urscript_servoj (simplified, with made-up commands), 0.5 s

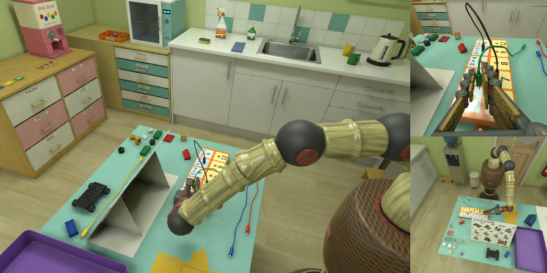R joints -23 60 25 58 -69 77 -37, 740 26 114, 22 -90 -39, -97 -24 1, 12. Torso joints 258. Base. Camera 486 689 887, 25 -76 -60, -93 -36 6
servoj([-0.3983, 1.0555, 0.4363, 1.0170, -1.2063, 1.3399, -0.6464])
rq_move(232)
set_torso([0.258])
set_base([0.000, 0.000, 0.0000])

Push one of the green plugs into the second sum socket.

servoj([-0.3432, 1.2033, 0.4360, 0.9232, -1.4094, 1.4542, -0.5736])
rq_move(255)
set_base([0.000, 0.000, 0.0001])
